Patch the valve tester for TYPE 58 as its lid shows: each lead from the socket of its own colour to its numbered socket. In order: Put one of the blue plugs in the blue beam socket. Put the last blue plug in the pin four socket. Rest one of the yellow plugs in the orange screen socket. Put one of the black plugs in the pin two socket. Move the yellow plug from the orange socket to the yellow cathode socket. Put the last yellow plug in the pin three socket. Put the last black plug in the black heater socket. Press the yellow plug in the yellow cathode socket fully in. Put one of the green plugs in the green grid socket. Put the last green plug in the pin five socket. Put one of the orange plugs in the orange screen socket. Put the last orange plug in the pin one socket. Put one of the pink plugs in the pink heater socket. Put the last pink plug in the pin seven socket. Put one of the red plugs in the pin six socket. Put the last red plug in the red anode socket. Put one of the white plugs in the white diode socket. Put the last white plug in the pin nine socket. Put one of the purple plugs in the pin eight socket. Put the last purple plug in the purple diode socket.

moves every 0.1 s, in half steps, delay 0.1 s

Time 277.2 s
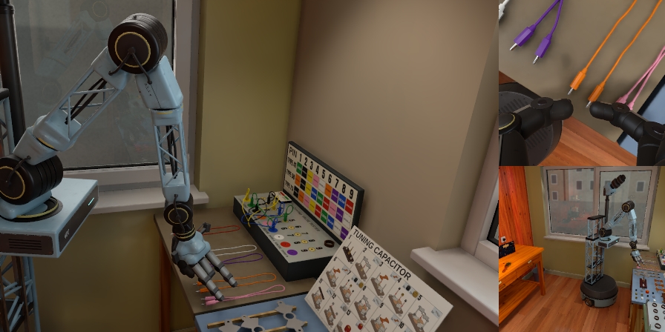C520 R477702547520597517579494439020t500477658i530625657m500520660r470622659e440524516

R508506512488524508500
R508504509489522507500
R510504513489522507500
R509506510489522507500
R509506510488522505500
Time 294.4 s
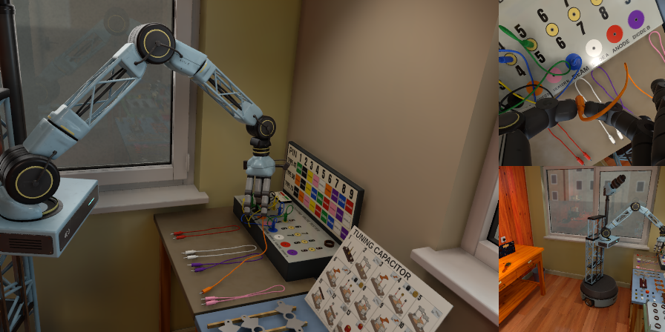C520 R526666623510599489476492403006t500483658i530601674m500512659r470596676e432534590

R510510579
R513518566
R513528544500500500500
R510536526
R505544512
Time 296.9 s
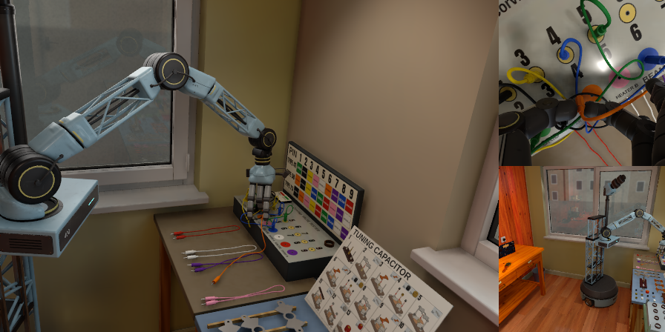C520 R530685647510599489476492403006t500483658i530594676m500512659r470595676e439554605

R494498476
R492500472
R492500478
R496500486
hold
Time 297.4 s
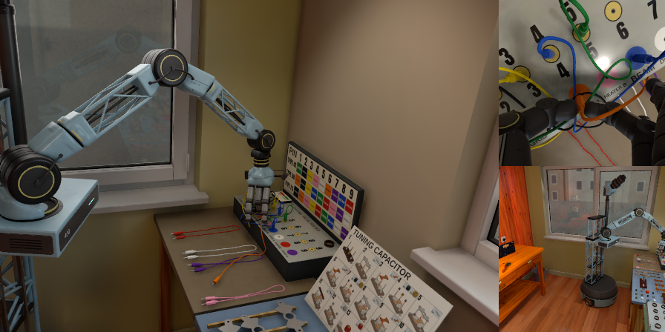C520 R529684642510599490476492403006t500483658i530594676m500512659r470595676e439551603

hold
hold
R491498495
R482498493e496486489
R478498492e493482489
R481500492e492486494
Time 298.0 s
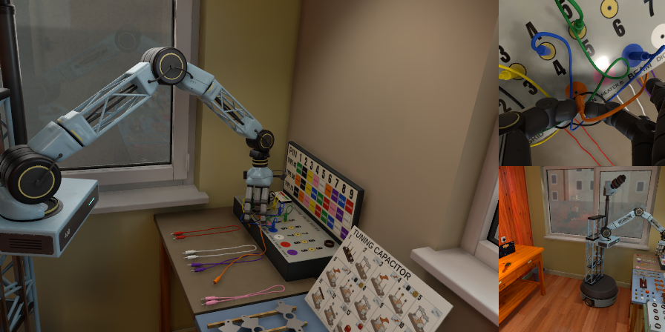C520 R527684641510599489476492403006t500483658i530594676m500512659r470595676e438549602

R493500496e496496499
R509498502e504506501
R520498507e512514502
R522500508e512516502
R515502504e509512502
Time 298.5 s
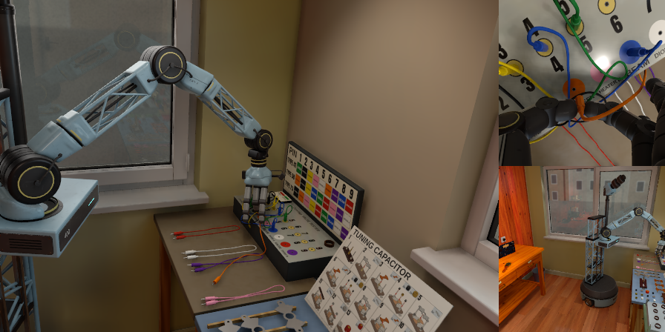C520 R527684640510599489476492403006t500483658i530594676m500512659r470595676e438549601

Re503504500
hold
hold
R501500508
R500500516
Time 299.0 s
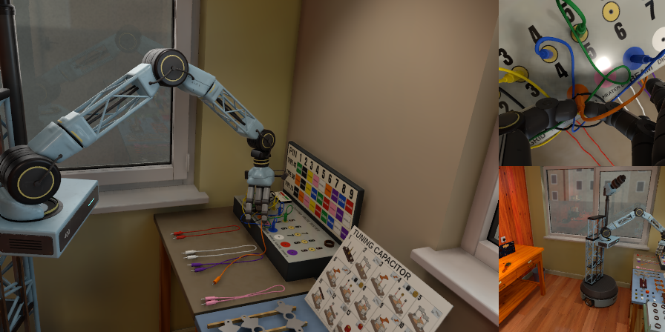C520 R529684642510599489476492403006t500483658i530594676m500512659r470595676e439550602

R501500524
R501498527
R500500528
R500500526503500500500
R500500518
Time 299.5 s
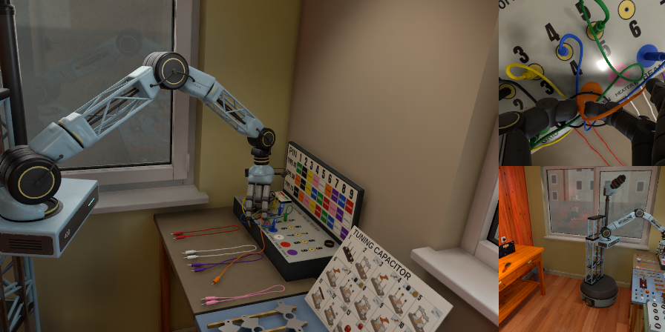C520 R529684648510599490476493403006t500483658i530594676m500512659r470595676e439553604

R502498504
R499496489
R498490475
R499482470
R502472476
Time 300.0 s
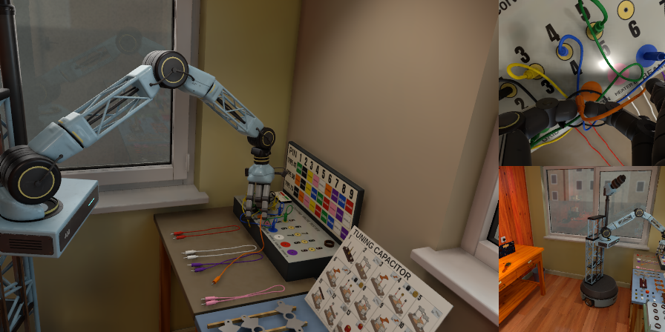C520 R529683645510599491476493403006t500483658i530594676m500512659r470595676e439551602

R504458483
R504450485499496502500
R505456488499482502500
R506466492500464503500
R504482493502444504500
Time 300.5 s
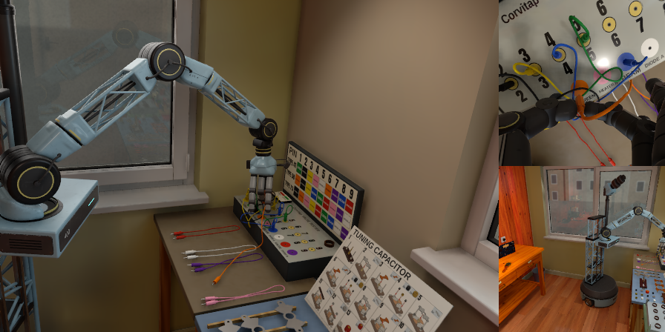C520 R530672642510599492489493401006t500483658i530594676m500512659r470595676e438544597

R503490497503428503500
R503496497502420501500
R503496497502418501500
R503494497501420498500
R501498496503426497500
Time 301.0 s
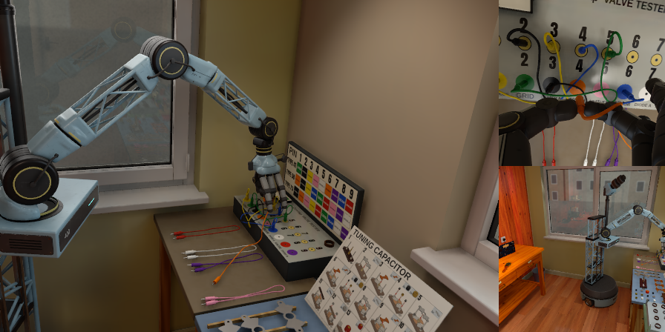C520 R531670641513599500556493417006t500483658i530594676m500512659r470595676e442540585

R500512497501448498500
R501526498500474500500
R500534500500492500500e518514494
R500528500e513512497
R501516498
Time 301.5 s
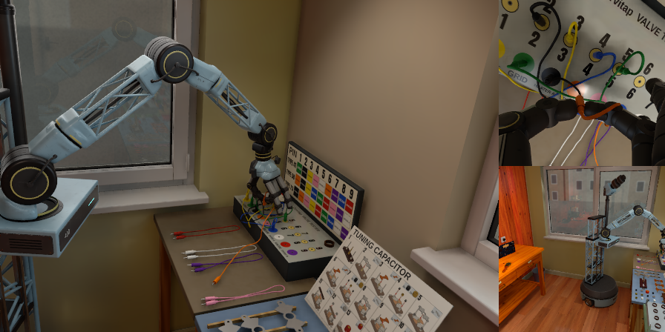C520 R531676641513599504575492434006t500483658i530594676m500512659r470595676e446541581

hold
hold
hold
R495502503
R489506507
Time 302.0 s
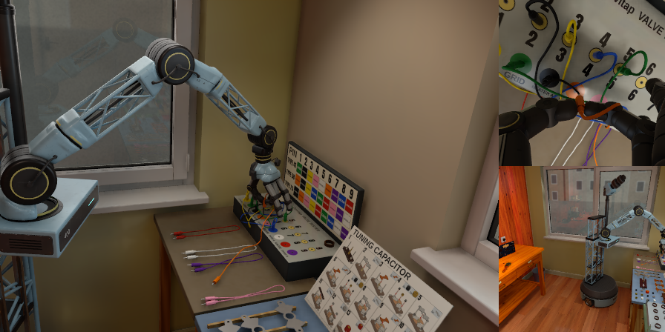C520 R531677641513599504574493434006t500483658i530594676m500512659r470595676e446542581

R489510507
R493516505
R496522502
R497526500
R501522496
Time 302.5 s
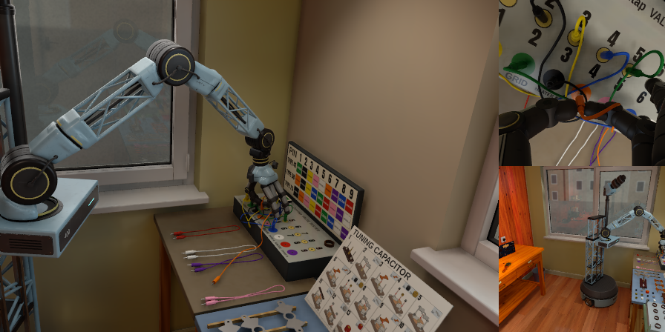C520 R529681642513599504574493434006t500483658i530594676m500512659r470595676e446543583

R502514491
R503506490
R500502490
R501500493
hold
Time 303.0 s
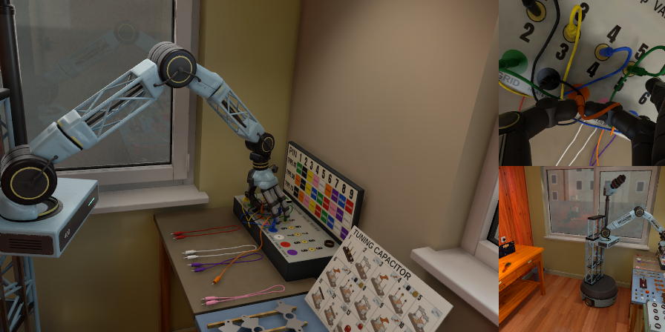C520 R529684641513599504574493434006t500483658i530594676m500512659r470595676e448545583

hold
hold
R504502501501500498500
R510502500500500497500
R518502497
R522500495
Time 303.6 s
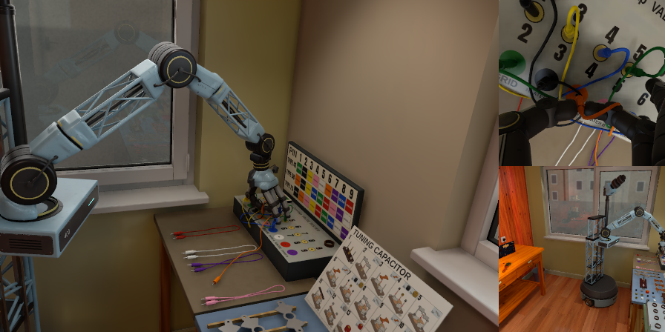C520 R531684641515599504575492434006t500483658i530594676m500512659r470595676e448546583

R525500492
R524500494
R510500498
R497498500
R483498504
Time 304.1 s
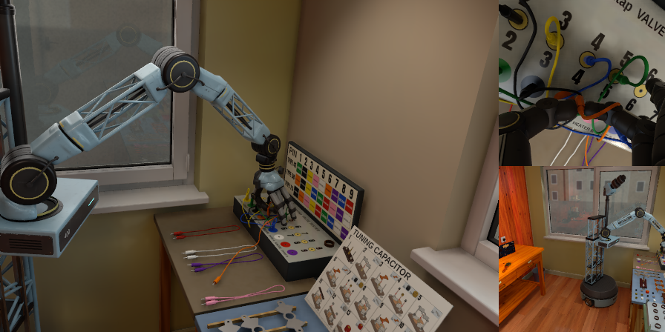C520 R536684639514599504574492434006t500483658i530594676m500512659r470595676e450547582

R475498505
R474500507
R478498505
R486500501
hold
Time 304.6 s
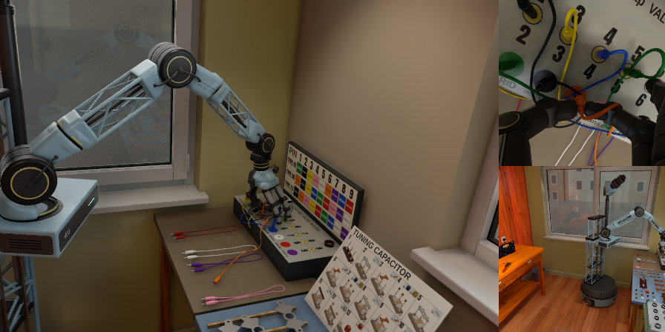C520 R530684641515599504574491434006t500483658i530594676m500512659r470595676e447545584

hold
hold
R506500508498482499500
R513500513496464499500
R517500517493452499500
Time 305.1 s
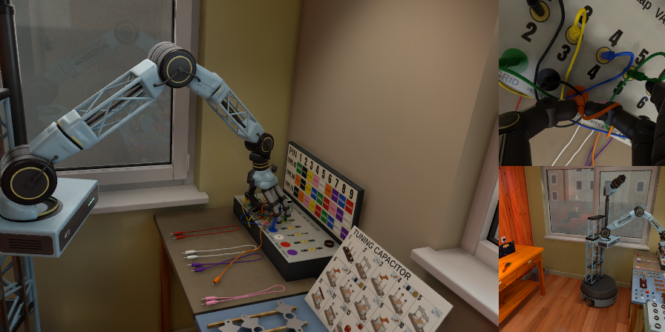C520 R530684642515599504580490440006t500483658i530594676m500512659r470595676e448545583

R520500519493446499500
R521500522493442496500
R517500517494450498500
R503500505498482499500
R492498494503518500500e495492496
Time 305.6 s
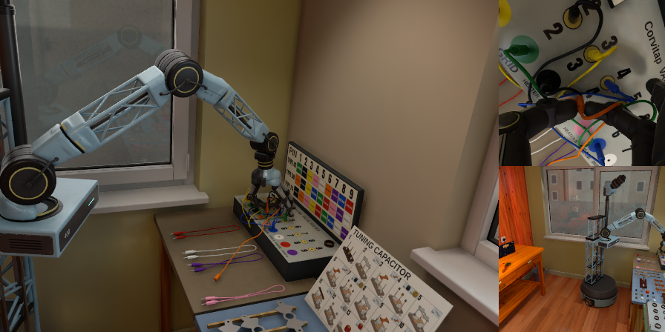C520 R535684646515599504597486480006t500483658i530595676m500512659r470595676e453550581

R483498483507546501500
R478498479509560502500
R478500479509560502500
R481498482509552502500
R489500485504532501500
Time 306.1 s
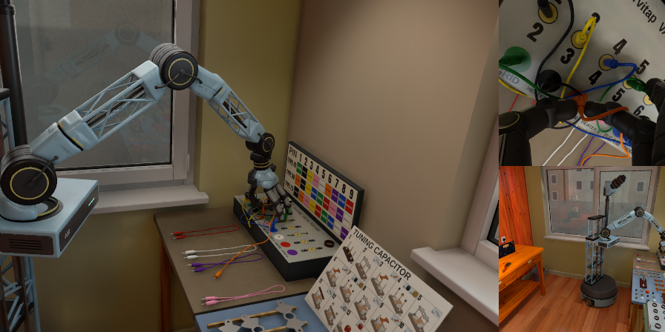C520 R531684642515599505581490442006t500483658i530595676m500512659r470595676e449546582

hold
hold
hold
R498498499499500502500
hold
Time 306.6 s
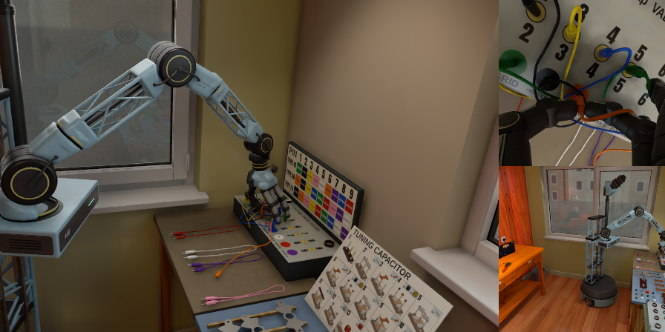C520 R530684641515599504575491434006t500483658i530595676m500512659r470595676e447544583

R497500500
R498502499
R500506500
R500508500
hold
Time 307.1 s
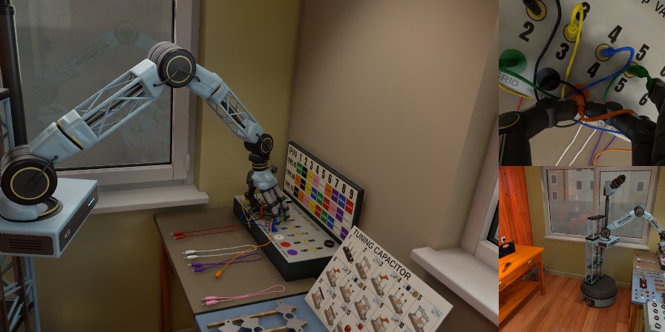C520 R529685641515599504575491434006t500483658i530595676m500512659r470595676e447545584

hold
hold
R500508497
R500516497
R501522498
R503526500
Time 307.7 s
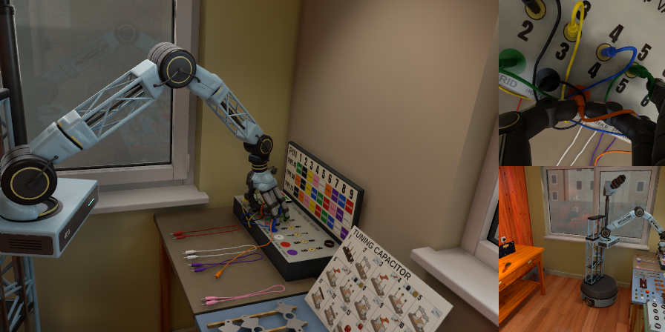C520 R529687641515599504575491434006t500483658i530595676m500512659r470595676e448546584

R500526497
R497530495
R497526497
R497522500
R498522499
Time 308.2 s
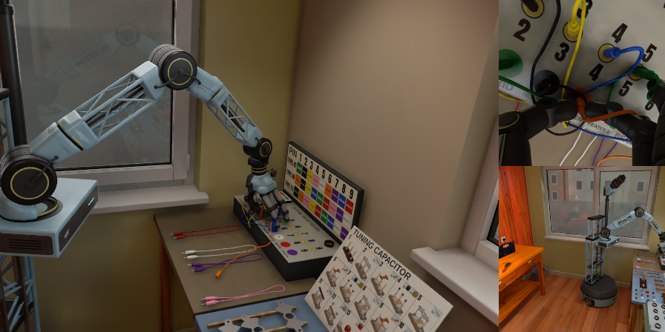C520 R529689641516599504575491434006t500483657i530596675m500512658r470595676e448547585

R501522496
hold
hold
R501518496
R500518497499498504500
R500520497497496503500
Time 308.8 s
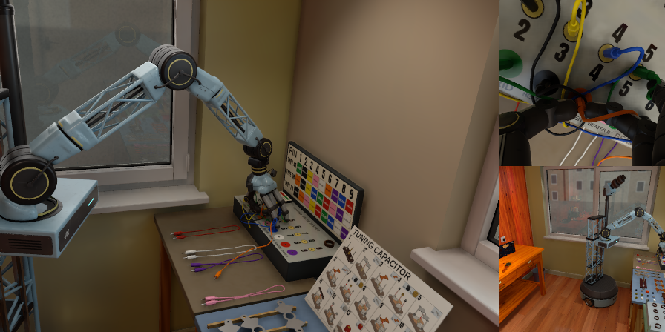C520 R530689641515599504575491434006t500483657i530596675m500512658r470595676e448547585

R498524496499496502500
R500526497
R498526499
R500526497499500502500
R501526498499502502500
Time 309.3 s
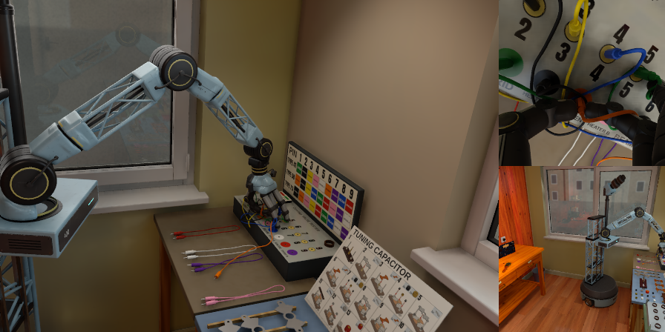C520 R530689641515599504576491436006t500483656i530596675m500513658r470595676e449547585

R503524497
R501520496500502503500
hold
R501520496499502502500
hold
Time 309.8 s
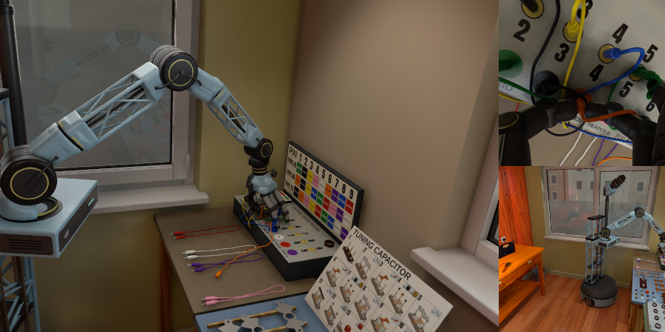C520 R530689641515599505575492434006t500483656i530596675m500512658r470595676e449547585

R500520497
R500518497i500499501m500480490
R500510497t500508496i500506497m500487494r500506497
R501500496t500503499i500519489m500496499r500513493
R501492496t500495501i500520488m500507502r500522487
R502482494t500491501i500518488m500513502r500524484
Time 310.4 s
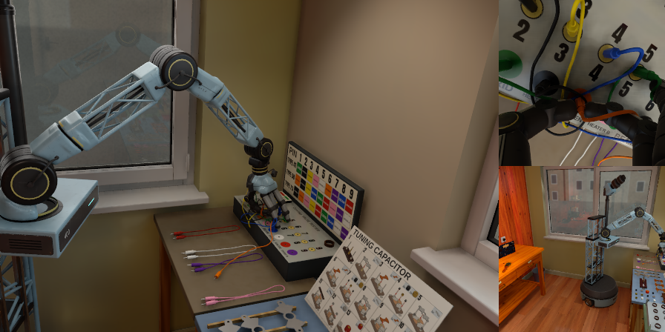C520 R530688641514599504575492434007t500482657i530606670m500513658r470603672e448547585

R503468487t500486502i500518486m500518501r500518486
R501456480i500514488r500513489
R491452470t500494500i500506495m500510500r500505496
R482448462t500499499
R470446454m500500501
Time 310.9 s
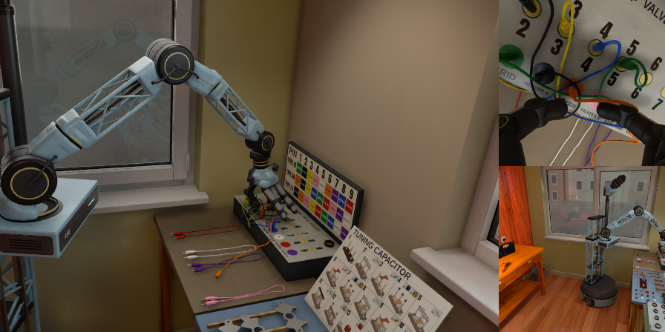C520 R529679636515599504575492434038t500469658i530625656m500531660r470626655e444538579

R466448453t500501500m500497500e469446459
R469458462m500496500r500499501
R479470472i500501499
R486486489m500498500
R495494496
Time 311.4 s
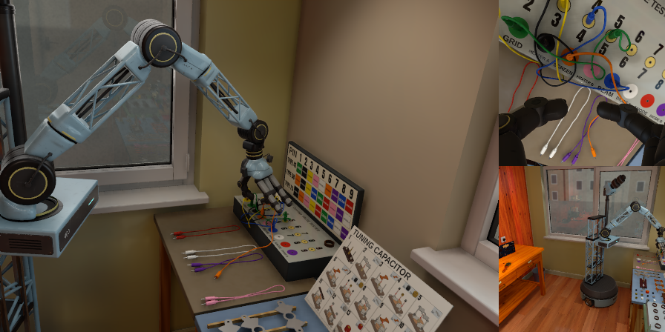C520 R522668626515599504575491434035t500470658i530624658m500529660r470625657e437528572

hold
hold
R495504491499496502500
R491506477502494501500t500501500i500501499m500498500
R482510456502488501500t500504500m500495500
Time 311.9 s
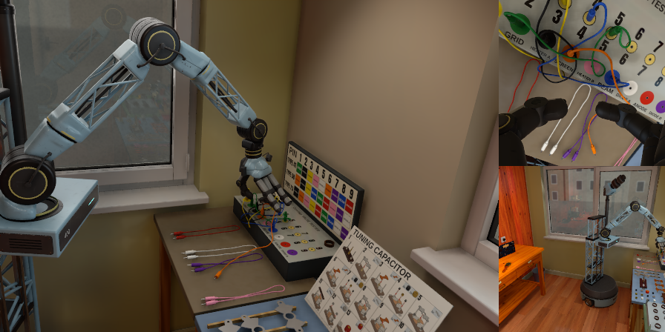C520 R521668625514599504576492435034t500470658i530624658m500528660r470625657e437528570

R474512437502484501500
R464518418502478501500t500504500m500495500
R460522404504474501500t500504500
R456526393504472501500
R456528393504472501500t500499500
